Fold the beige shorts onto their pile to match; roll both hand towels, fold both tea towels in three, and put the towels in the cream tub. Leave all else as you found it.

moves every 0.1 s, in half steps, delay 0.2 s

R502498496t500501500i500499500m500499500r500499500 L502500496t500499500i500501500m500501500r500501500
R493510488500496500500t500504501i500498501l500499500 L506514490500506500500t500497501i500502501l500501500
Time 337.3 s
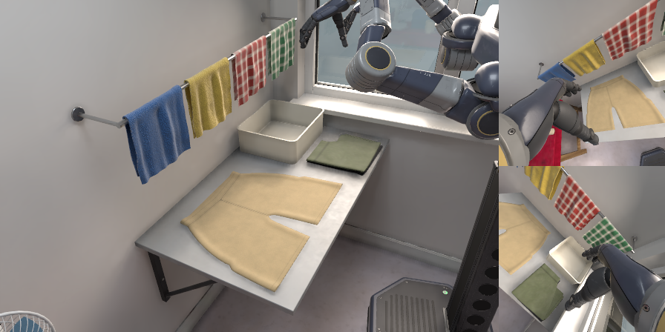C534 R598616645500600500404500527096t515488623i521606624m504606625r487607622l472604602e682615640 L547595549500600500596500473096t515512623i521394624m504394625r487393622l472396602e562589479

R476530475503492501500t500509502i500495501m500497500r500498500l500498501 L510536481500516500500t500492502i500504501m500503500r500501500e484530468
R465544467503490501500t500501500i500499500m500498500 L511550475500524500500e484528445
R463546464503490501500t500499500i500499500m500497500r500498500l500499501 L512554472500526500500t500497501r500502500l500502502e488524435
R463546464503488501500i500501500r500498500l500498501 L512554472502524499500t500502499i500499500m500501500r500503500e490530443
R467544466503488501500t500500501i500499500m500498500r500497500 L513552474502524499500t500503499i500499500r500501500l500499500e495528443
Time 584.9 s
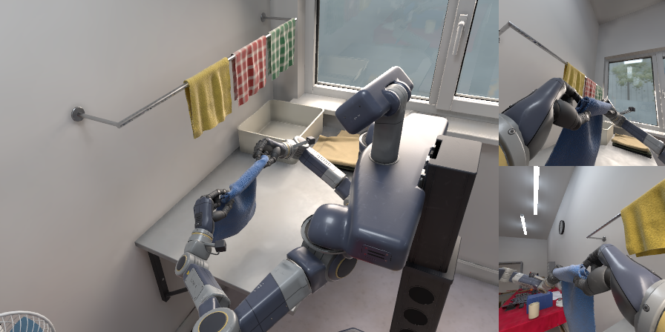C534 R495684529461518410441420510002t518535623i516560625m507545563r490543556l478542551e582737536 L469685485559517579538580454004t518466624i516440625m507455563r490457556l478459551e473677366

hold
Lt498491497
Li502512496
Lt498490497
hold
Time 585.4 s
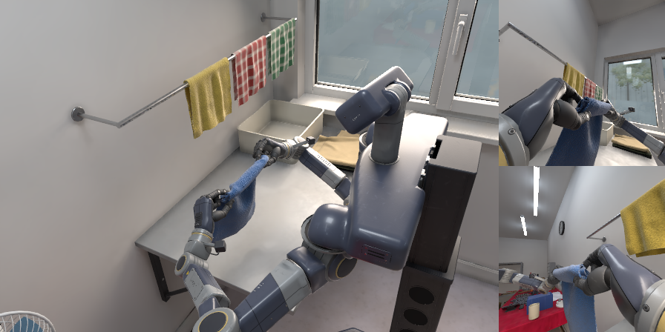C534 R495684529461517410441420510002t518535623i516560625m507545563r490543556l478542551e582737536 L469685485560517578538580454003t518466624i516441625m507455562r490457556l478459551e473677366

hold
hold
hold
hold
R504498500496508493500e514504492 L502498499496500493500
R503498498492516482500 L502498499492500486500
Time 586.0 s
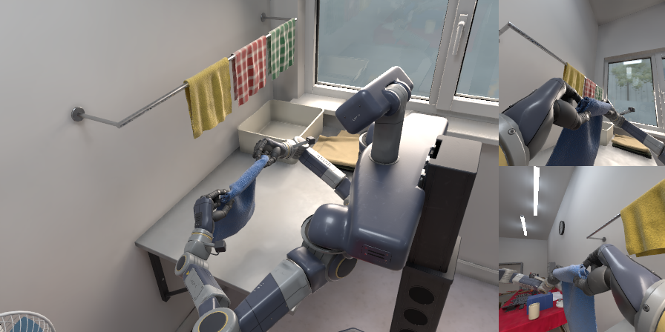C534 R495684529461517410441420510002t518535623i516560625m507545563r490543556l478542551e582737536 L469685485560517578538580454003t518466624i516441625m507455562r490457556l478459551e473677366

R505498497492518479500 L502498499491500484500
R505500497492518479500 L502500499491500484500
R503500498491520480500 L503500501491500484500
R503498498491520480500 L503498501491500484500
R503498498490518478500 L503498501491500484500
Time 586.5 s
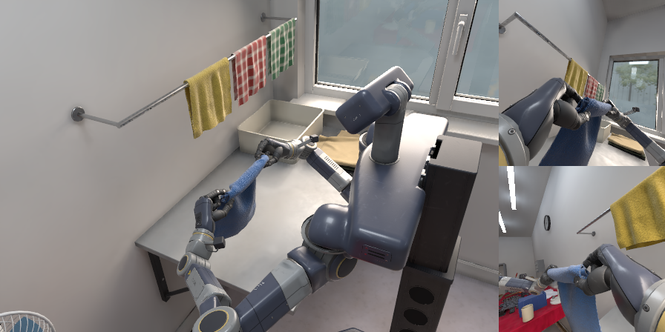C534 R495684529452519414432430523002t517536623i516560625m507545563r490543556l478542551e586740531 L469684485562515577546572449003t517466624i516441625m507455562r490457556l478459551e473675365

R503498498490518478500 L503500501488500484500
R505498497492520479500 L502500499489500485500
R505498497492518479500 L502500499491500484500
R503498498492518479500i501490497 L503498501491500484500
R503498498492518482500 L503498501491500484500
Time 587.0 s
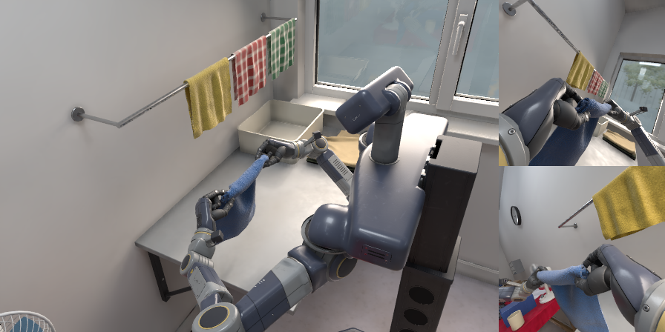C534 R495684529441522423425448542001t515536623i516560625m507545563r490543556l478542551e589742524 L469685486564513576557559442003t516466624i516441625m507455562r490457556l478459551e474671364

R503498498494512490500
R502498499 L502500499
hold
hold
L503498501
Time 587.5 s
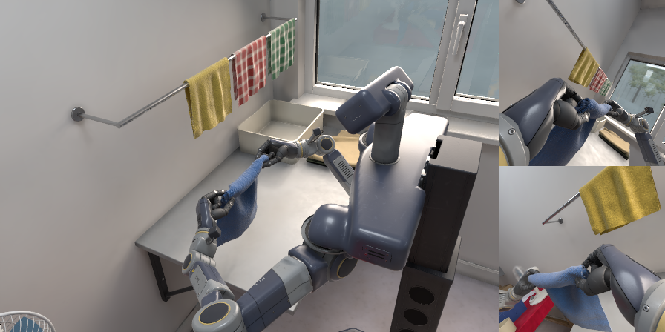C534 R495684528435526429425461554001t514536623i516560625m507545563r490543556l478542551e589742523 L469684486565510575562549439003t515466624i516441625m507455562r490457556l478459551e474668364

hold
hold
R504500500 L503498501
hold
hold
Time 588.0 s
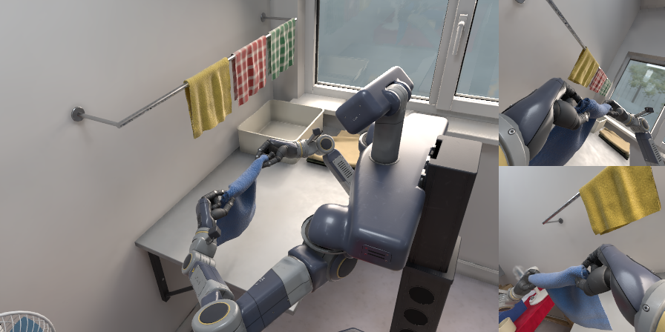C534 R495684528435526429425461553001t514536623i516560625m507545563r490543556l478542551e589742523 L469684486565510575562550439003t515466624i516441625m507455562r490457556l478459551e474668364

R503498501
hold
hold
hold
Re517492518
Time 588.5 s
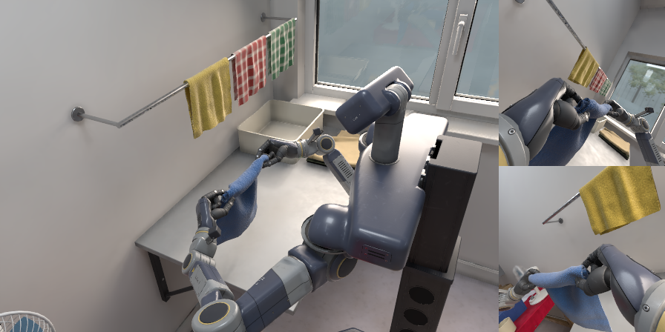C534 R495684529435526429425461553001t514536623i516560625m507545563r490543556l478542551e589742523 L469684486565510575562550439003t515466624i516441625m507455562r490457556l478459551e474668364

Re531488530
Re535484533
Re539478535
Re541474539
Re543470542
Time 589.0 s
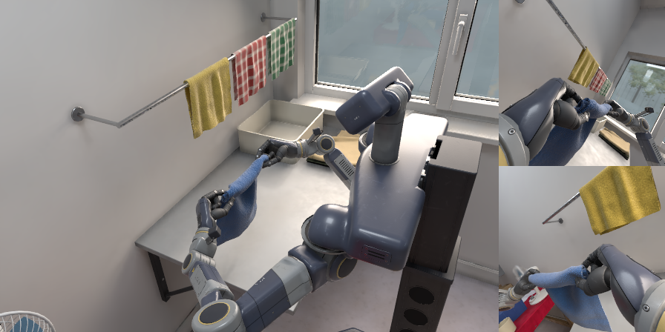C534 R495684529435526429425461553001t514536623i516560625m507545563r490543556l478542551e595740528 L469684486565510575562550439003t515466624i516441625m507455562r490457556l478459551e474668364

Re545464546
R502498499500500500500e546458547
Re544452548
R503500501e537454541
Re520474523
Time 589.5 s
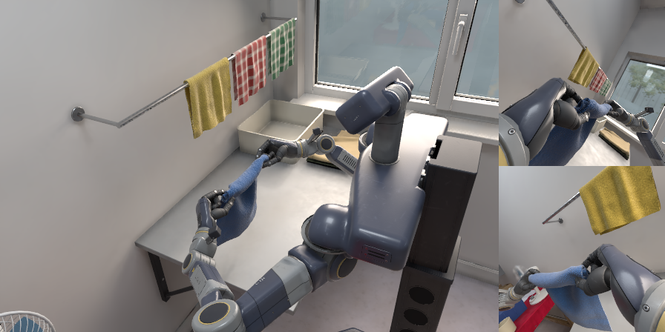C534 R495684529435527429425461553001t514536623i516560625m507545563r490543556l478542551e608731540 L469684486565510575562550439003t515466624i516441625m507455562r490457556l478459551e474668364

hold
hold
hold
hold
hold
hold
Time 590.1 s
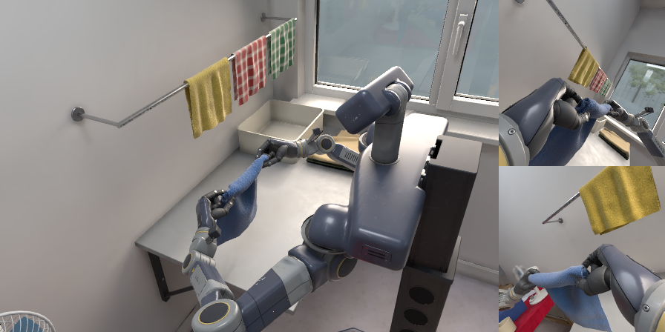C534 R495684529435526429425461553001t514536623i516560625m507545563r490543556l478542551e613725545 L469684486565510575562550439003t515466624i516441625m507455562r490457556l478459551e474668364

R498500501499502498500e505488513
R495502503500504496500e510474525
R491502505500506496500e512466532
R490502506499506498500e515456538
R491502508499508498500e518444543
R492502507501508497500e517434546
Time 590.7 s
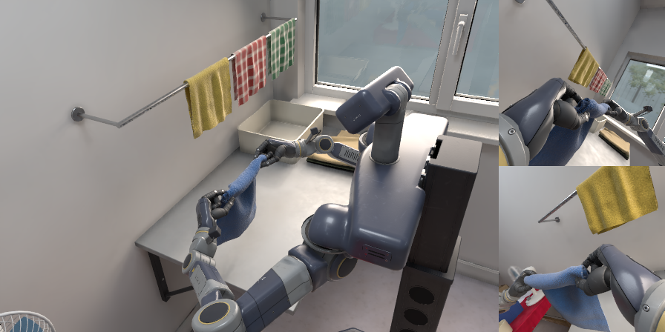C534 R493685530434528430426463556001t514536623i516560625m507545563r490543556l478542551e615720550 L469684486565510575562550439003t515466624i516441625m507455562r490457556l478459551e474668364

R493502504501506497500e515426547
R495502503500506500500e512416544
R498500504e510410541
R503498501501500502500e506410534
R505496497502498503500e503408529
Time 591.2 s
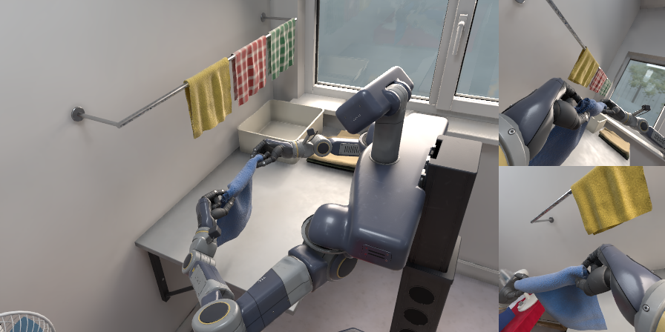C534 R490686531430529435429464560001t514536623i516560625m507545563r490543556l478542551e619701562 L469684486565510575562550439003t515466624i516441625m507455562r490457556l478459551e474668364

R509496495500496504500e500406523
R512496493499494503500e496410516
R513496490499494503500e495420512
R513496490499494503500e490434506
R513496490500492500500e492444502
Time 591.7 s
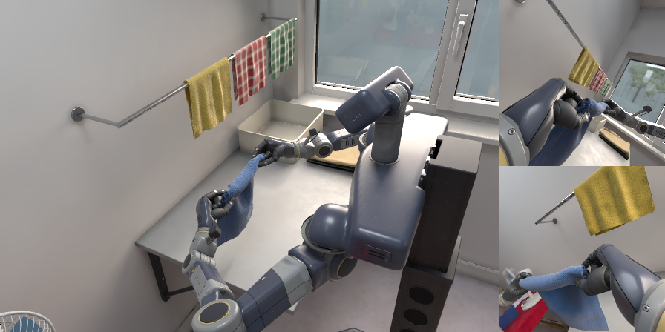C534 R492685531432528432427462557001t514536623i516560625m507545563r490543556l478542551e620675569 L469684486565510575562550439003t515466624i516441625m507455562r490457556l478459551e474668364

R512498493500492500500e491454501
R509498495e496470500
R505498497500498500500
hold
hold
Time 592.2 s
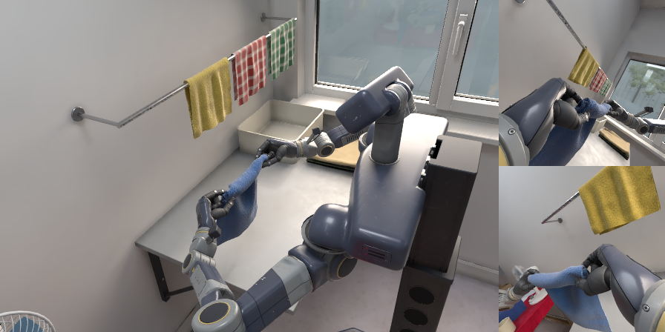C534 R495684529435527429425461554001t514536623i516560625m507545563r490543556l478542551e618660570 L469684486565510575562550439003t515466624i516441625m507455562r490457556l478459551e474668364

hold
hold
hold
hold
R502498499507494512500 L503498498506500510500e496504505
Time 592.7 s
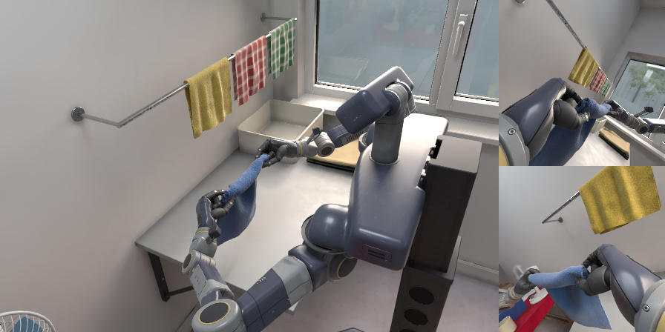C534 R495684529436527428425461553001t514536623i516560625m507545563r490543556l478542551e618659570 L469684486565510575562550439003t515466624i516441625m507455562r490457556l478459551e474668364

R500498500514486524500 L503498498512500521500
R501502502516484528500 L502500499514500524500
R500502500516482528500 L502498499514500524500
R502500499516482528500 L502496496515500526500
R502500499516484528500 L502498496517500525500
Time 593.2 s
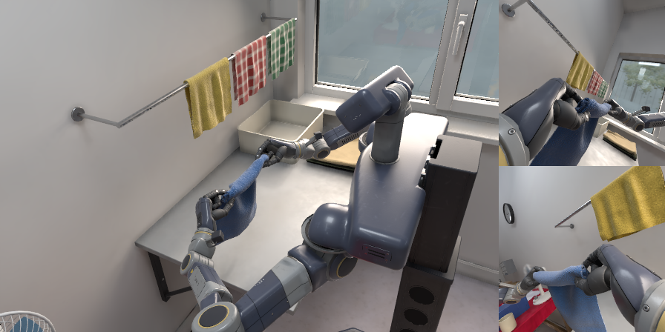C534 R495684529439523425428444541002t516536623i516560625m507545563r490543556l478542551e614660572 L469685486563514576554563444003t516466624i516441625m507455562r490457556l478459551e473671365

R500500500516484528500 L503498498516500523500
R500498500516482528500 L502498499514500524500
R501498502516484528500 L501500497515500526500
R500500500516484528500 L501500497515500526500
R500498500516484528500e458514511 L502498496515500526500
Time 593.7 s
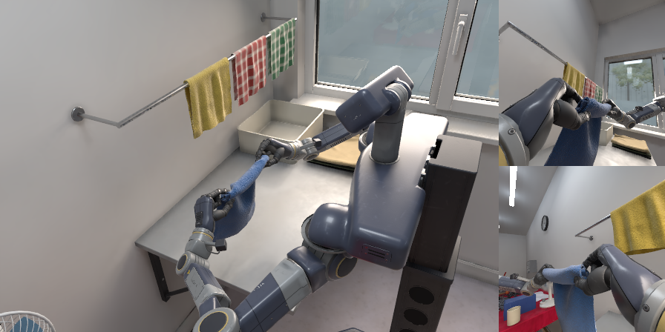C534 R495684529446520418441421520002t517536623i516560625m507545563r490543556l478542551e606665575 L469684486559518579536581455003t518466624i516441625m507455562r490457556l478459551e473677366

R500498500516482528500 L502498496516500523500
R502498499516482528500 L503498498516502523500
R502498499515484526500 L502498499514502524500e493506511
R502498499509490516500 L501498497508500514500
hold
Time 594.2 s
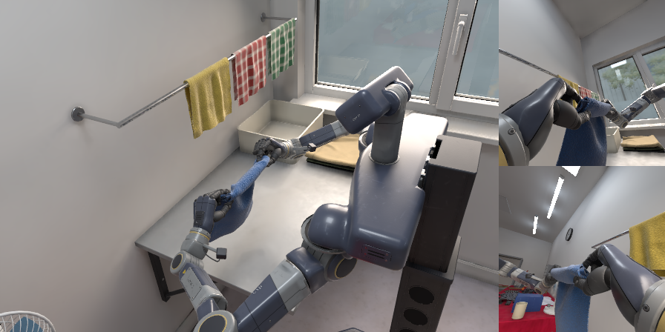C534 R495684529454520413463407498002t518535623i516560625m507545563r490543556l478542551e596669578 L469684486555520581515593467003t519466624i516441625m507455562r490457556l478459551e472683369

R503498501501500502500 L503498498501500502500
L503498498
R502500499
hold
R502500499503500505500 L501500497503500505500
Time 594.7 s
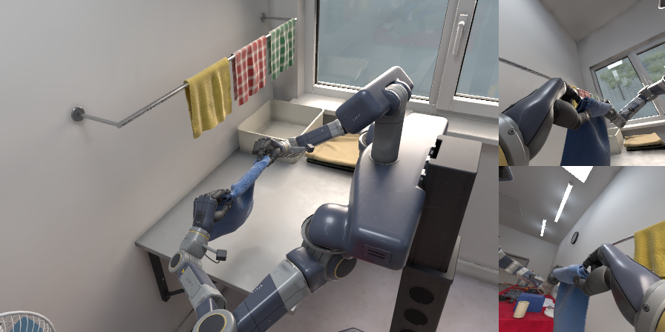C534 R495684529456520413468406495002t518535623i516560625m507545563r490543556l478542551e593671578 L469684486554520582511595470003t519466624i516441625m507455562r490457556l478459551e471683370

R503502498512500521500 L502502496512500521500
R505504497519500533500 L505506497519500533500
R503506498521500536500 L503506498523500535500
R503506498522500538500e482512501 L503506498523500535500
R505506497522500538500 L505506497521500536500
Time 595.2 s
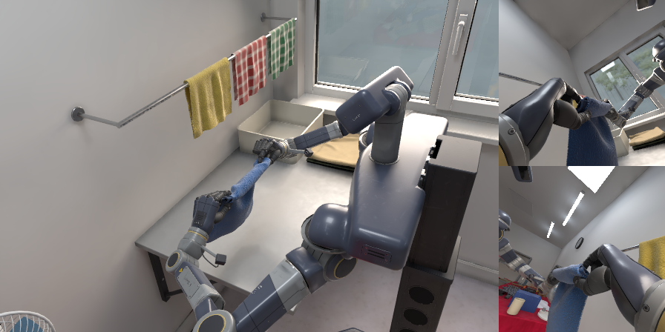C534 R495685529452521415484402485002t518535623i516560625m507545563r490543556l478542551e592674578 L469685485550521584494598479003t519466624i516441625m507455562r490457556l478459551e471685371

R505506497521500536500 L504506495522500538500e491504517
R505506497521500536500 L505506497522502538500
R505506497523498535500 L503506498521502536500
R505506497523498535500 L503506498521500536500
R503506498522500538500 L505506497521500536500
